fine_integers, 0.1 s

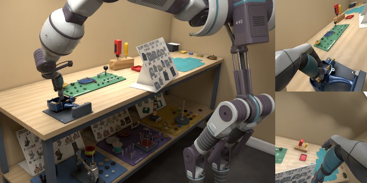R 598 69 567, 0 0 -100, 100 0 0, 119, tips 21 -14 152, 30 130 154, 6 130 155. L 308 797 81, 0 -16 -99, -99 12 -2, 0, tips 21 -45 153, 24 -72 155, 8 -54 92. Base. Camera -923 989 584, 83 -42 -37, -44 -90 3
59764,6853,56651,22224,22189,21,11900,2132,-1359,15191,2994,12958,15361,575,13025,15452,30759,79747,8079,20040,-22662,1867,0,2098,-4529,15289,2409,-7151,15537,844,-5399,9246,0,0,0

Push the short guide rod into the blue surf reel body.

59718,6757,56669,22226,22189,26,11900,2124,-1353,15192,2996,12954,15362,572,13022,15453,30663,79526,7182,20063,-22664,1846,0,2113,-4461,15291,2359,-7141,15562,845,-5409,9285,-12,-5,-3
